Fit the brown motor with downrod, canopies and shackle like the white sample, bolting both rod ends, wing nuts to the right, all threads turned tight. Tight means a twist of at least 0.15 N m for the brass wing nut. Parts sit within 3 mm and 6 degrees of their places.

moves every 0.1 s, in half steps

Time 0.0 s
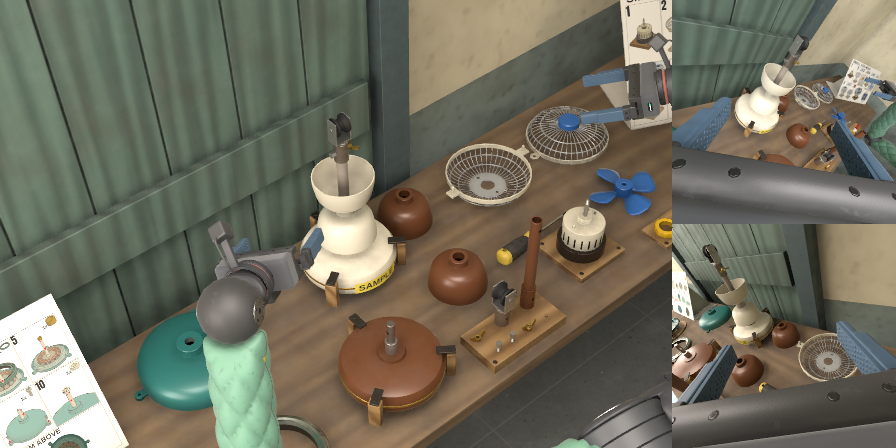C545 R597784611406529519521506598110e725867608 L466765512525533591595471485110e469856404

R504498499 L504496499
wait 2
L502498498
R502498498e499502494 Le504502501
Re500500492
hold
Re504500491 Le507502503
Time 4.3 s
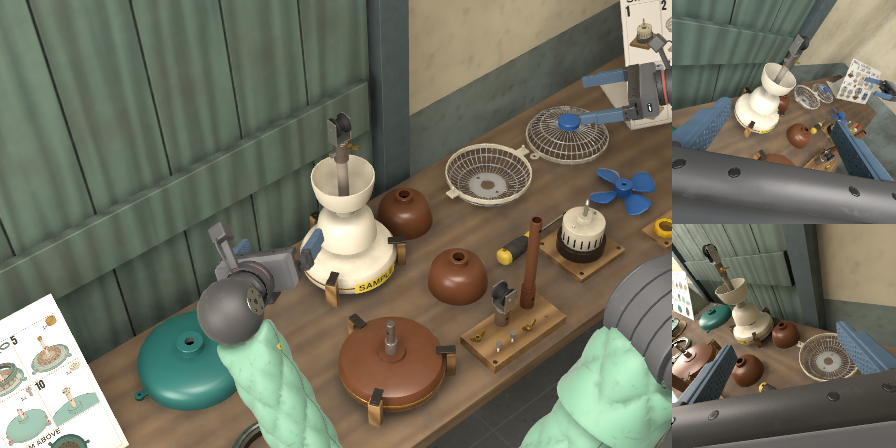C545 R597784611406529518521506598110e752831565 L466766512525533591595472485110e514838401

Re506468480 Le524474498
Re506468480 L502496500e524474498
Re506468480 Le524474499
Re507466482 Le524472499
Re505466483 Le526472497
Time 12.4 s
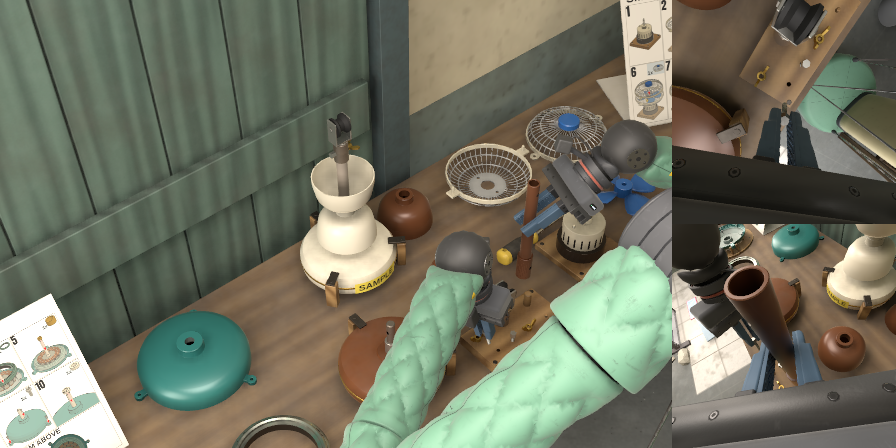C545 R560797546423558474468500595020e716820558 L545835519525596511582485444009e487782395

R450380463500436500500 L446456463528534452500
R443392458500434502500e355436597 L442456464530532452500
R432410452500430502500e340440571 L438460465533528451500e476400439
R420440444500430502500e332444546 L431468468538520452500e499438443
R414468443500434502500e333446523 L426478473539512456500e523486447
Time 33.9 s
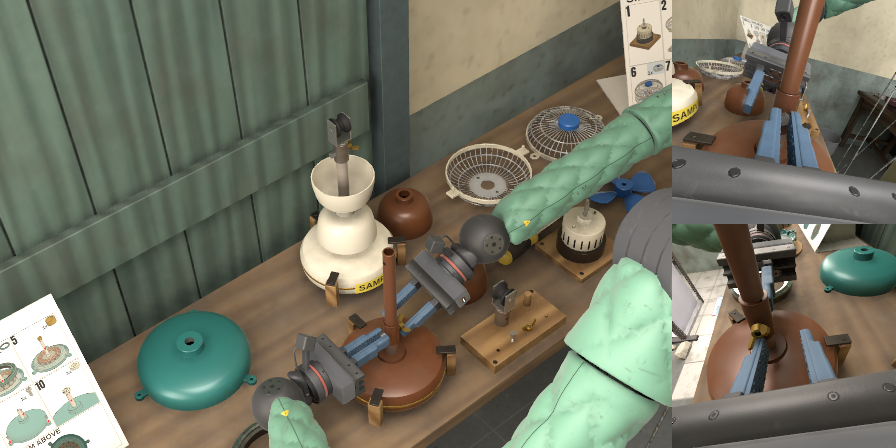C545 R507834524424541449440488579036e658772602 L503829515580500560560500420009e511793371

R518452474e516514497
R508442488e505498503
R492446510e482466514
R482464524e467448520
R478494533e464458513
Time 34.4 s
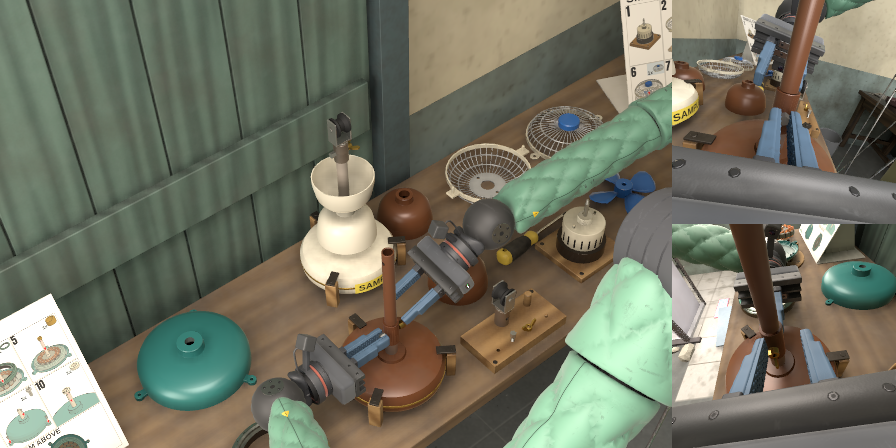C545 R507823524424541449440488579037e660770603 L502829515579500561561500421009e511792371

R479520530
R487540519
R500550502e500550469
R515546485e503542475
R525528471e498514490
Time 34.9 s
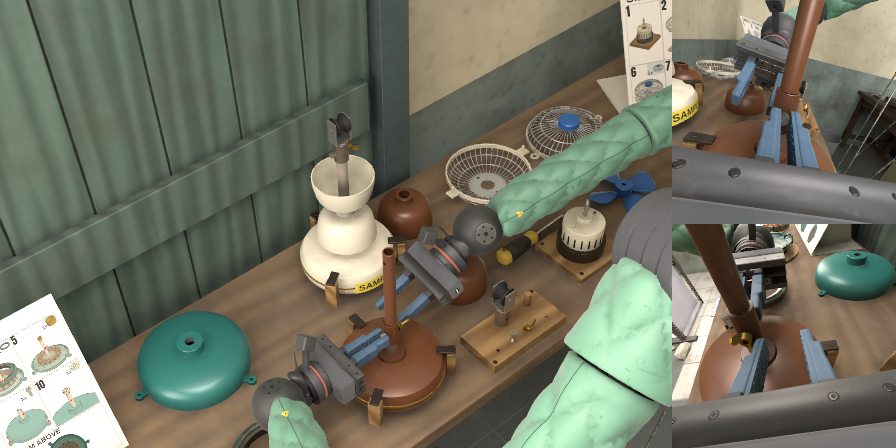C545 R504833527424541449440488579036e658774601 L503829515580500561561500420009e511793371

R529500462e498498500
R527474462e510510498
R518454474e514514497
R508442490e503498504
R494446509e484470513
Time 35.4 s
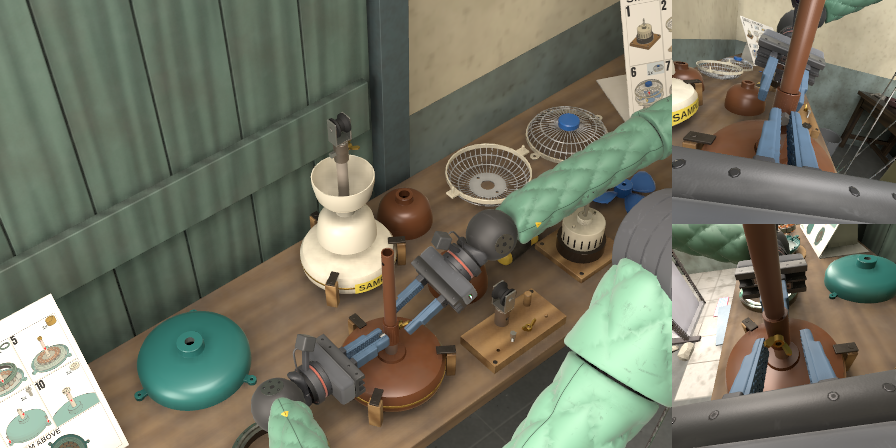C545 R509827521424541449440488579036e662776601 L502829515579500561561500421009e511793371

R482464524e471454518
R477492531e466460513
R477518531
R487540519
R501550504
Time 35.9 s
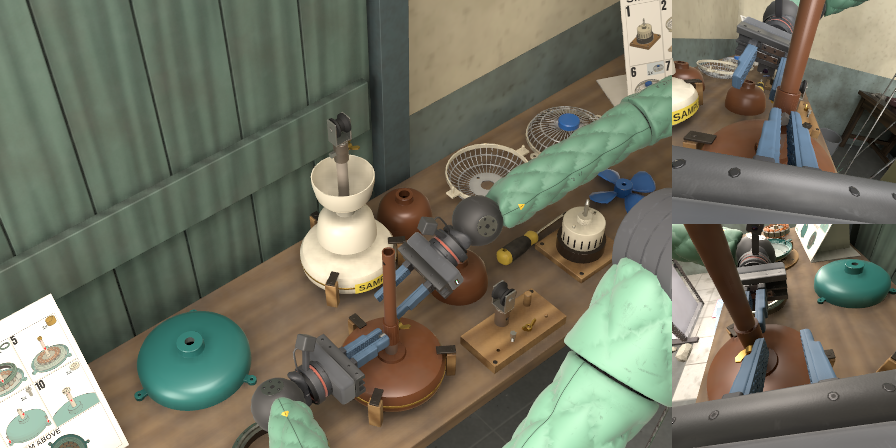C545 R503827528424541449440488579036e658771602 L502829515579500561561500421009e511793371

R515544485e503540475
R525528471e500518488
R528500464e500504498
R526476465e511514496
R518454474e513514495
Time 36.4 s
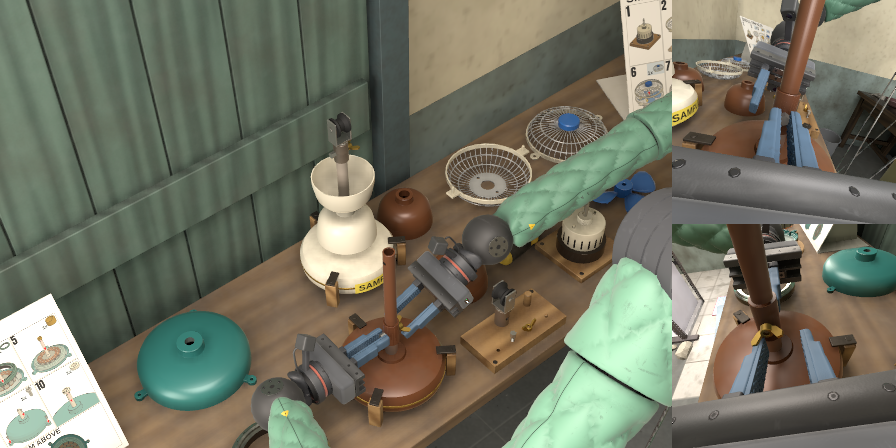C545 R508832522424541449440488579036e661776600 L503829515580500560560500420009e511793372

R508440488e505498503
R493446507e486472513
R482464524e473458517
R477492531e470466512
R479518530
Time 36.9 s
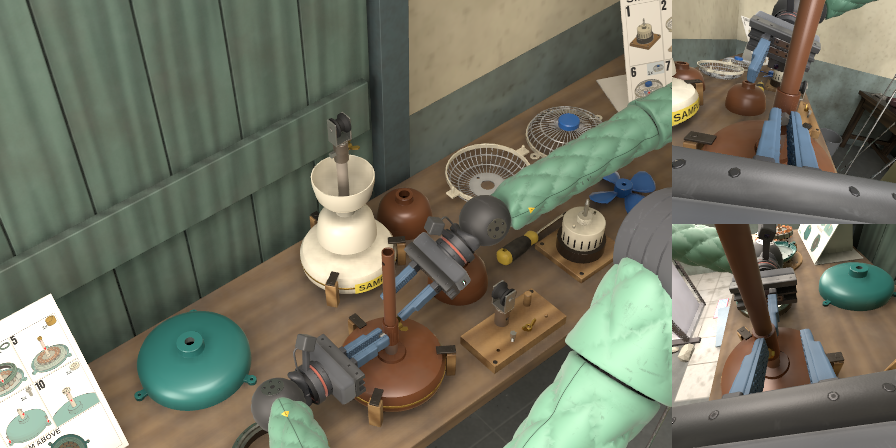C545 R505823525424541449440488579036e660772602 L502829515579500561561500421009e511793371

R488538521
R499548504
R513546485
R523528471e500518488
R528502464e495490505
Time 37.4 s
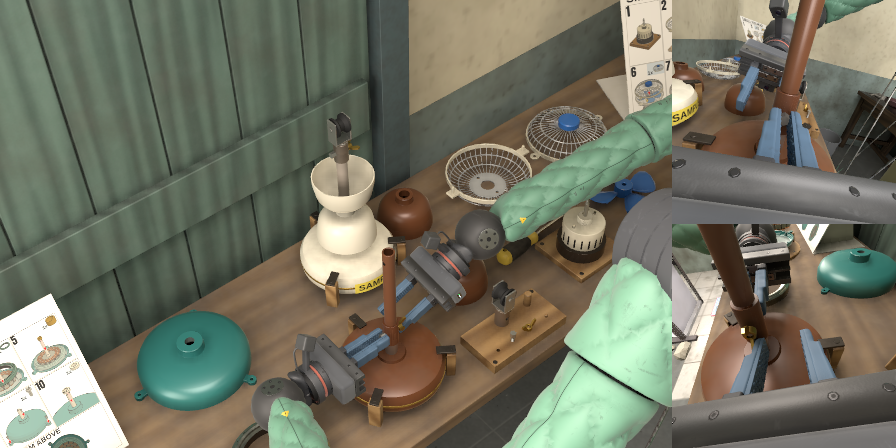C545 R505834526424541449440488579036e660777599 L503829515580500561561500420009e511793371

R530478464e496480511
R519458474e498482511
R506446491
R500454498
R502476498500498500504
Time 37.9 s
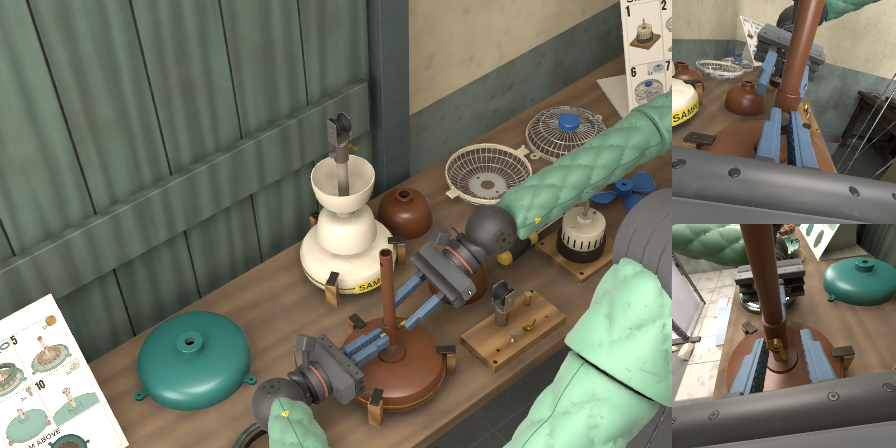C545 R508825522424541449440488579036e661774602 L503829515579500561561500421009e511793371

R507504493
R510524486
R511526484
R506510489
R503498495
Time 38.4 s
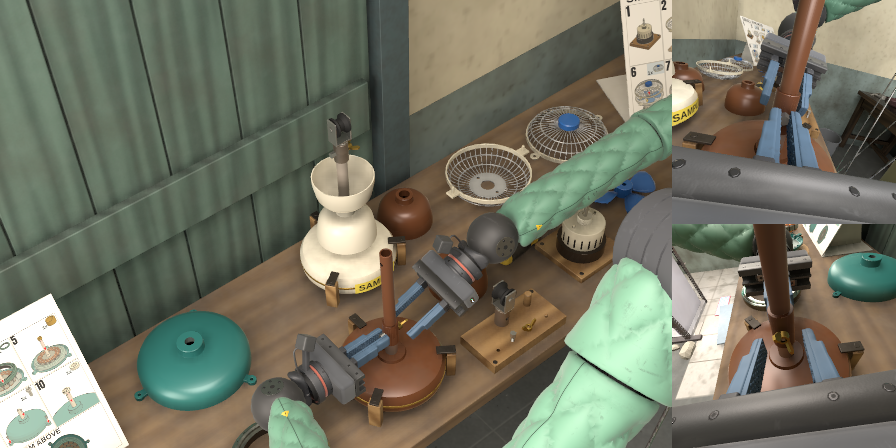C545 R509829520425541449440488579040e661776600 L503829515579500561561500421009e511793371

hold
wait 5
R505496495500500502460
hold
R504496497
hold
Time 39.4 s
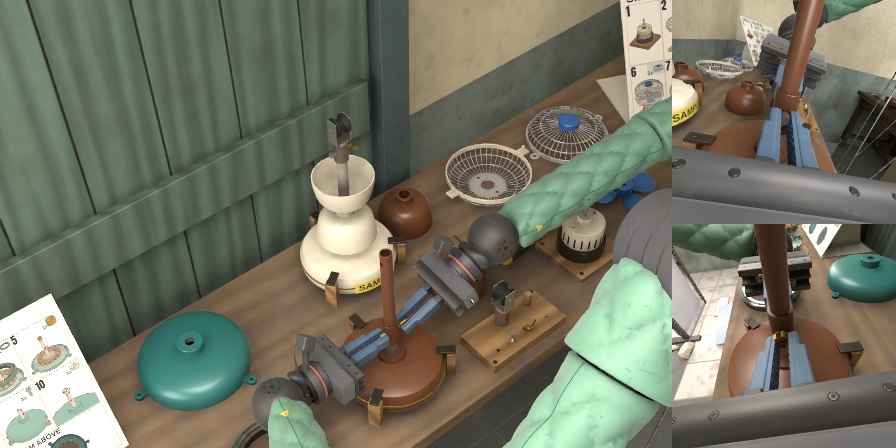C545 R509829520424541449440487579011e662776600 L503829515580500560560500420009e511793372

hold
hold
R505496495495500497500
R505496495481502485500e491502496
R505496495469500475500e495520485
R505496493460500469500
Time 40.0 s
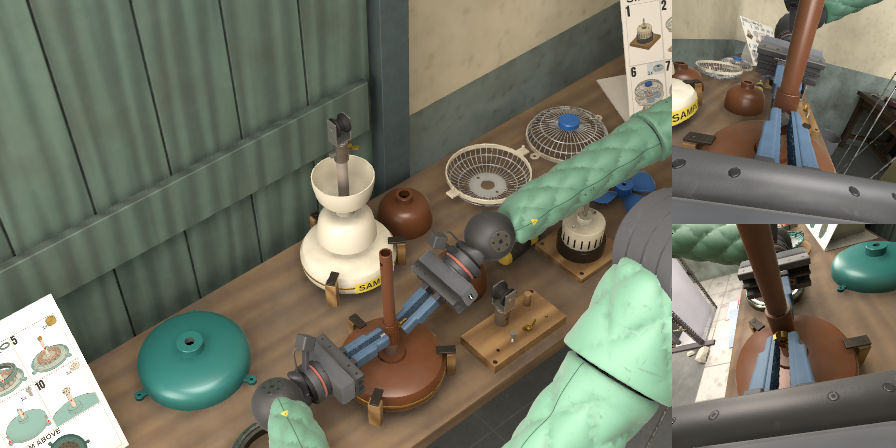C545 R509829520428541444440502580011e662777600 L503829515580500560560499420009e511793372

R505496493453500466500
R505496493451500465500
R505496493448500463500
R505494493448500461500
R505494493448500461500
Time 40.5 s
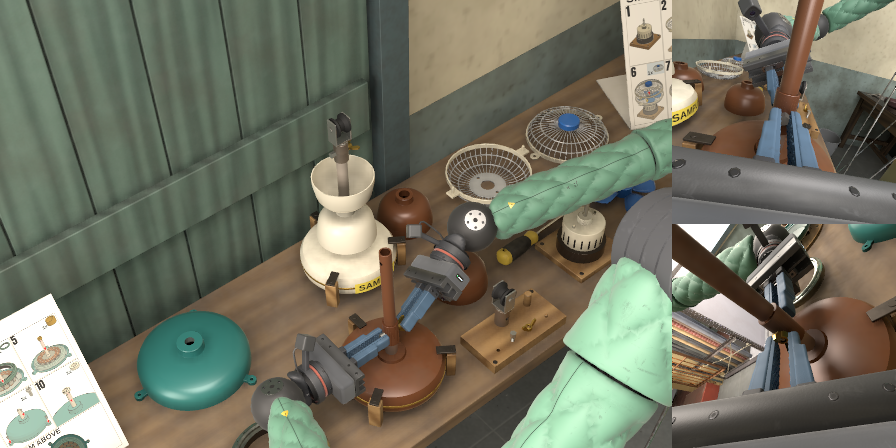C545 R510829519440534427449554567011e663787592 L503829515580500560560499420009e511793371

R503494493447500459500
R503494495447500459500
R503494495448500461500
R503494495448500461500
R503494495455500466500
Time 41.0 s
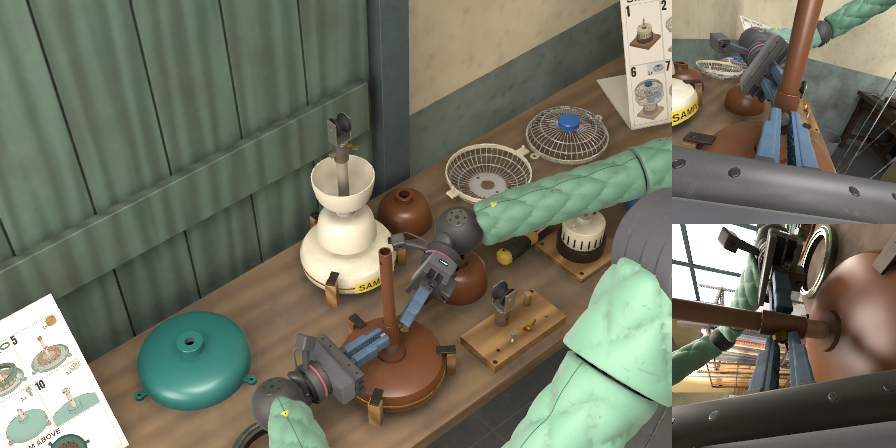C545 R510829519449516415475591532011e661794585 L503829515580500561561499420009e511793371

R503496495469500475500
R503496495478500482500
R503496495481498485500
R503496495481498485500
R503496495481498485500
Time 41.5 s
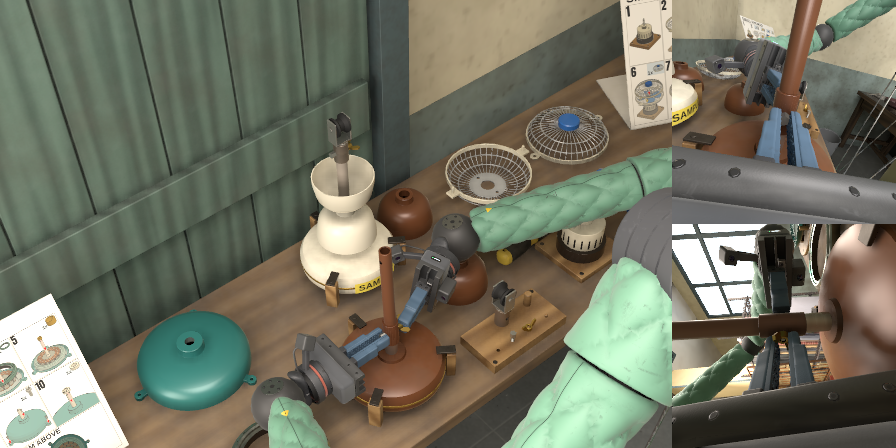C545 R510828519451506413490599513011e660797582 L503829515580500561561499420009e511792371

R503496495485498487500
R503496495492498491500
hold
hold
R502496500500500502500
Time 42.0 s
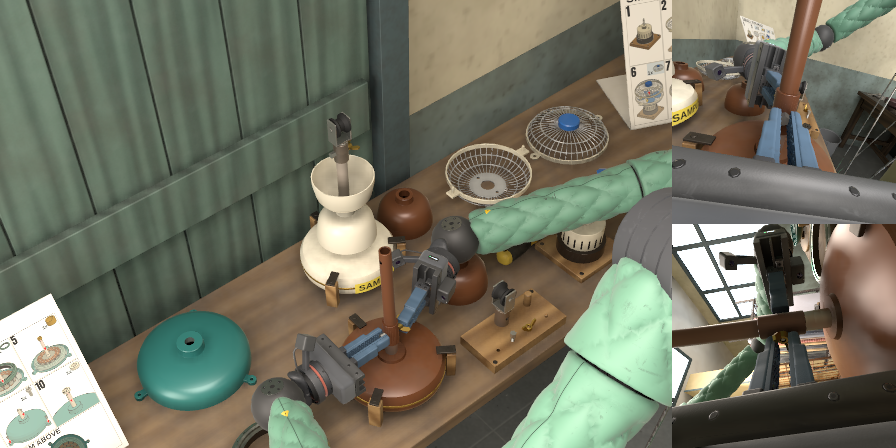C545 R510828519451504413495600507011e660798581 L503829515580500561561499420009e511793371

hold
R504496499500500500500
hold
R504496497500500500529 L502498498500500500517
hold
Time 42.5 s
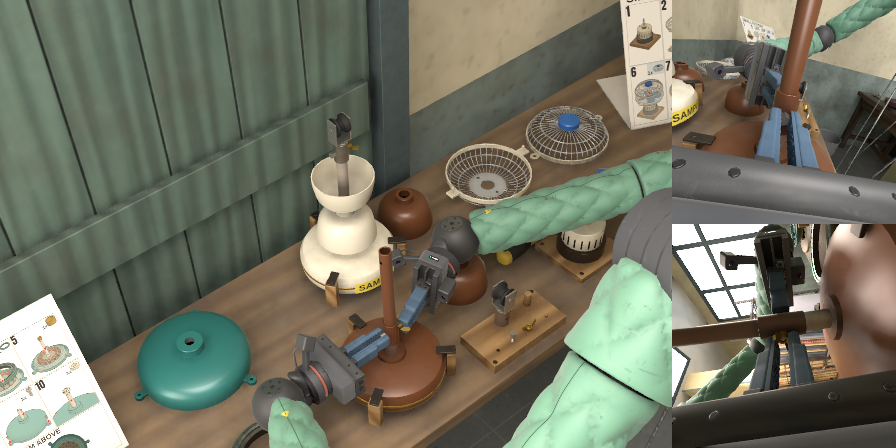C545 R510828519451504413494600508011e660798581 L503829515579500561561499421019e511793371

hold
L504496499
R502498500
hold
R509498506498500498500 L495496495
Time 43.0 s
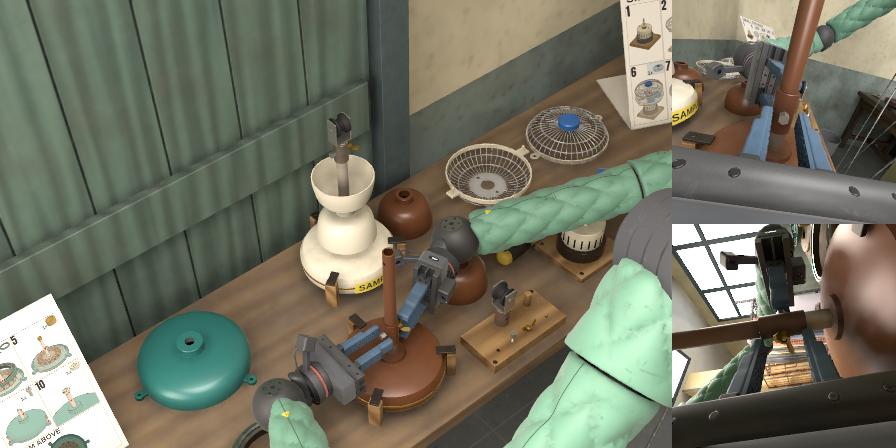C545 R510828519451504413495600507040e660798581 L503829514579500561561499421026e511793371

R528496519 L476496480
R540488541508502500508 L479482463498504502500
R536472575527506505500 L517448448496518503500
R528458603546512508513 L558420442492530501500
R520456618555516510500 L581408444490536500500
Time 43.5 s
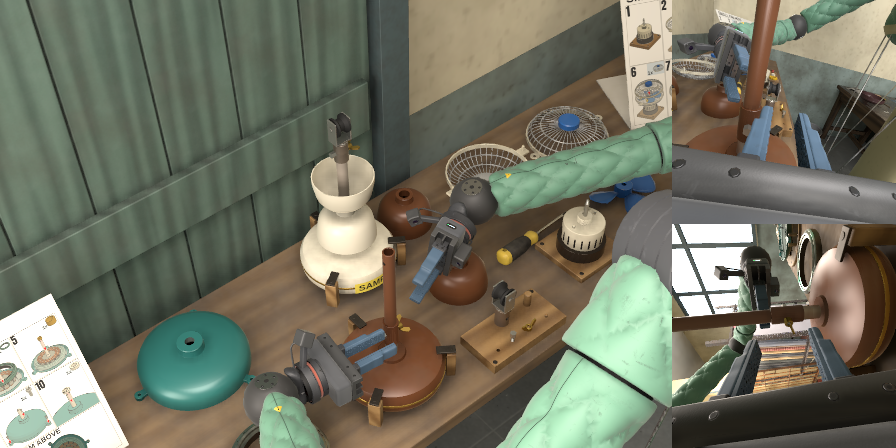C545 R517823537445521419493595529053e670788594 L506818504587503549549497413026e507783365

R518466625559516511504 L592408448488536502500
R515486632563516512500 L599408453485536505500e446418486
R514508630565518512500 L601426465480528512500e442414495
R515526634565518512500 L605460486470516526500
R517534633563518510500e504410544 L598498512463500540500
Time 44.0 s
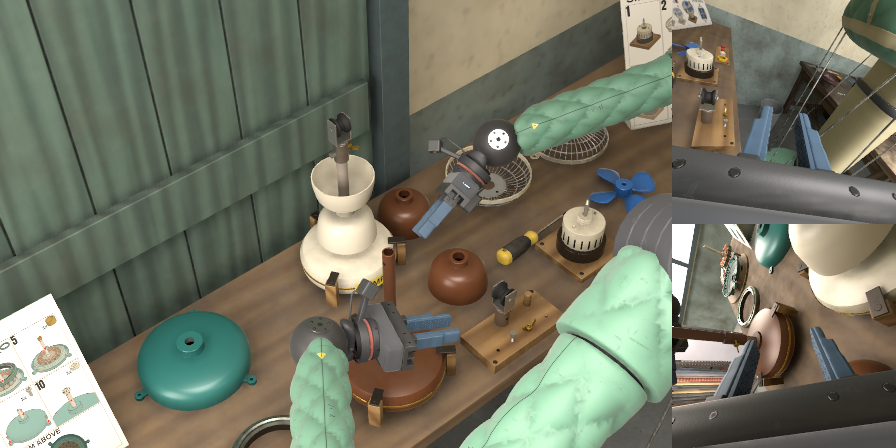C545 R520824572430552451492563578057e679762613 L532802496594523526530482406026e494760360

R517538631561518511500e493402540 L578534536462486546500
R515532621557516510500e475390537 L553552543466478547500
R511524592544512508500e466410525 L533546536476480537500
R508512566532508506500e481458510 L523532526483484528500e478498533
R509510547525506503500e513528493 L520526519486486523500e493522526
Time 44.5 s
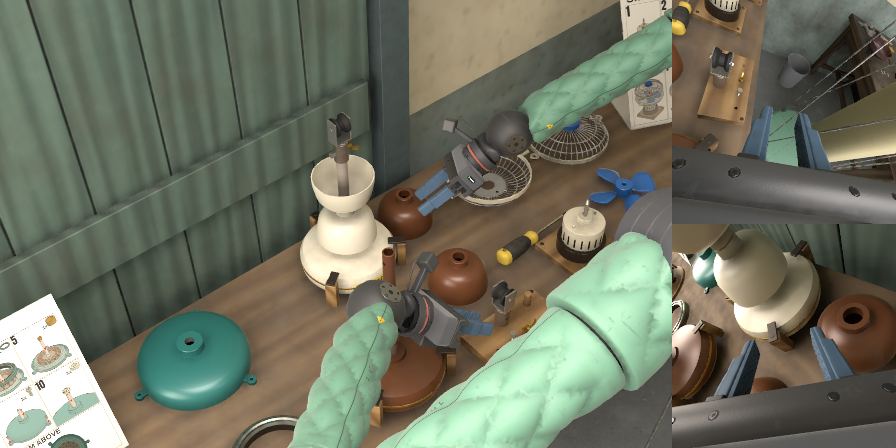C545 R522831597422560481498527596057e677739621 L543813506577557529550473418026e480746369

R511510547525508503500e534568483 L522524518488486523500
R512512551527508505500e532578478 L523526522486486523500
R510512555528508507500e526572475 L528534527481484530500
R509514557527508505500 L531542533476482535500
R507510550523508504500 L533548536473478540500
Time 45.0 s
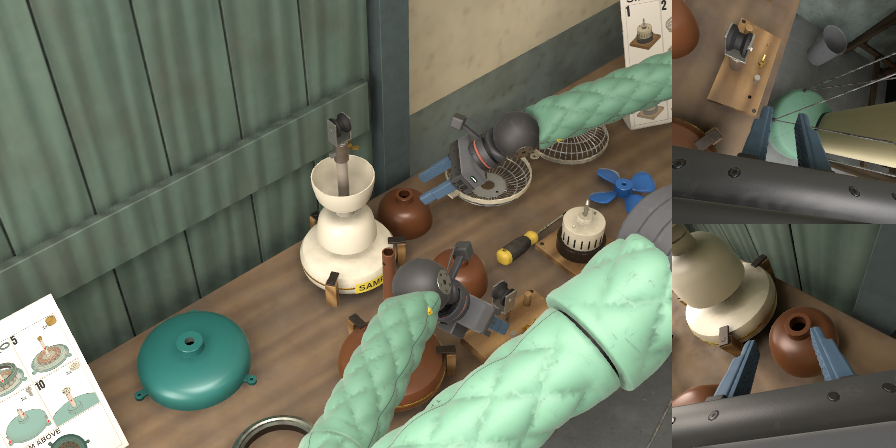C545 R524835612419559501504503600057e687757615 L550822513555579526568475431026e479757379

R505504526513504504500 L536556540470474544500
L539558544469472551500
L541556545467472551500
L541554543467472551500e577646636
L536544538472476544500
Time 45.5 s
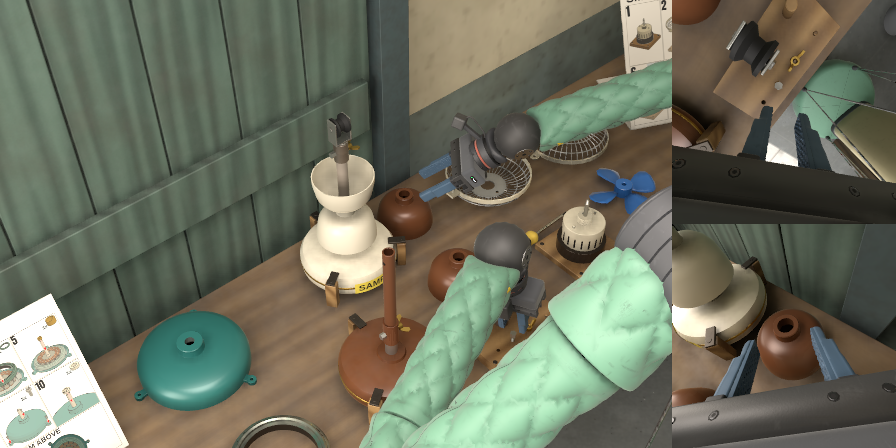C545 R525836614418557504505500600057e689762613 L560838524512599508589493456026e494795406

L527532525478482535500e540566604
R502496498 L514518512487490519500e513526567
L504504501
hold
hold
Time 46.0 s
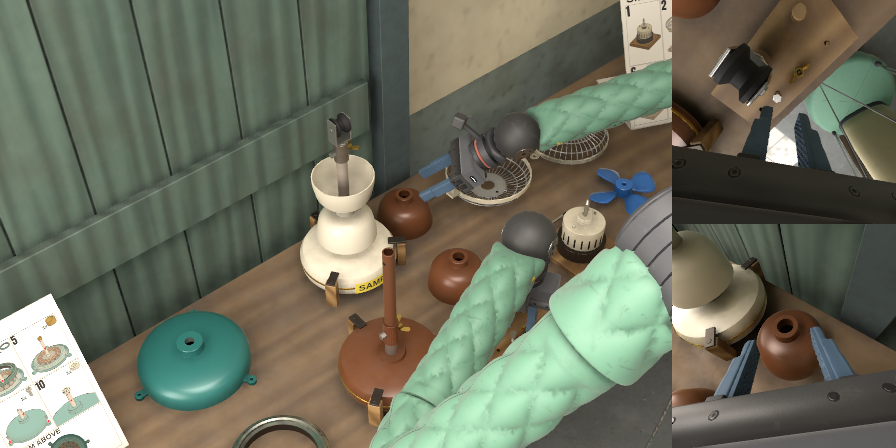C545 R524835614418557504505500600057e689762613 L562841527500600500592500462026e499803419

R486510499500500500496 L499514504500502500497
R470522502500500500493 L494532513500502500496
R458528502 L492540514
R458526504 L496538509
R469518500 L498526502
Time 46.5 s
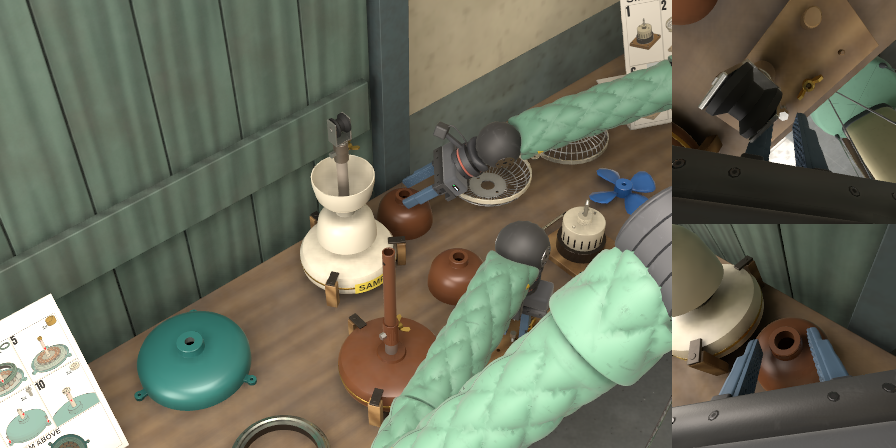C545 R515842615418558504505500600050e680764611 L560850529500600500592500461022e499803420

R486508499e465498496 L502514500
R497500496e477496498 L504504499
R502498498500502500500e482492501
Re484492501
hold
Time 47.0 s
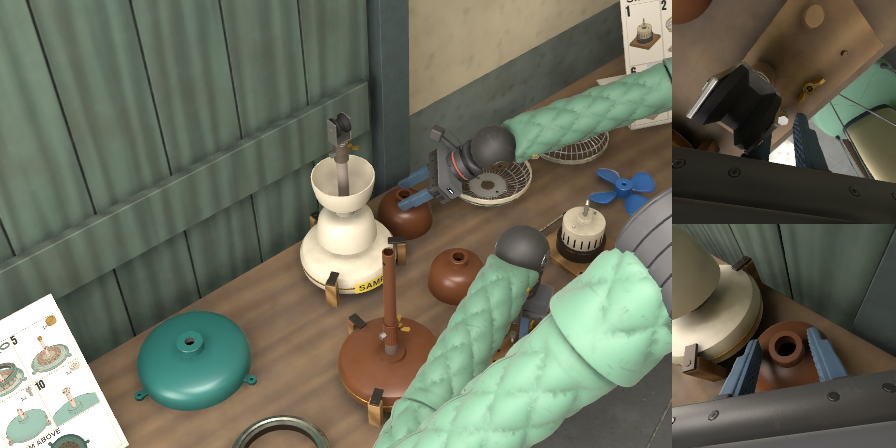C545 R514843615418558504505500600050e677765611 L560851529500600500592500461022e500804419

hold
R502498498500500500460 L502498500500500502478
R504498497500500500460
R504498497500500500460
R504500497500500500466
hold
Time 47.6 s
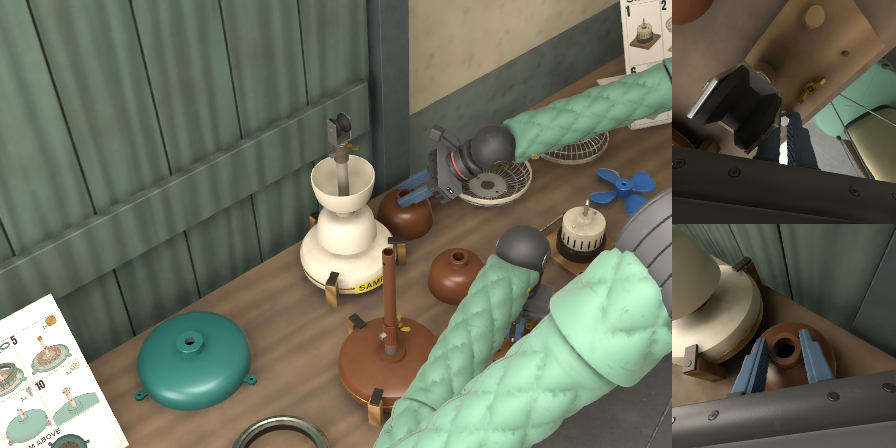C545 R514843615418557504505500600034e677765611 L560851530500600500592501461009e500804419

hold
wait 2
R504466499 L502474498
R504430497 L499450494502502498500
R502394491e504438530 L485432476508510486500
R505382481500498500500 L471428455514520475500
